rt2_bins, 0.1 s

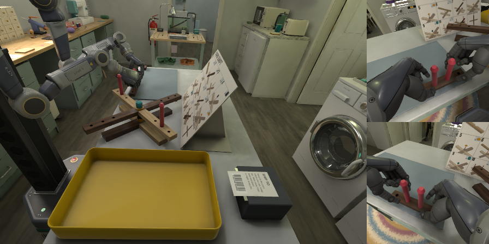R 393 190 856, -5 50 -87, 100 9 0, 19, tips 15 23 124, 15 70 125, 6 44 74, -10 40 66, -22 39 60. L 393 271 857, -5 -50 -87, -100 9 1, 19, tips 15 -23 124, 15 -70 126, 6 -43 74, -10 -40 66, -22 -39 60. Base. Camera 615 -716 1276, 6 81 -58, 100 -2 6

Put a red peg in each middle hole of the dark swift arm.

0 128 131 126 128 128 126 215 128 131 128 128 125 128 128 128 128 128 128 128 128 128 128 127 124 126 128 128 128 219 128 124 128 128 132 128 128 128 128 128 128 128 128 128 128 128 128 128
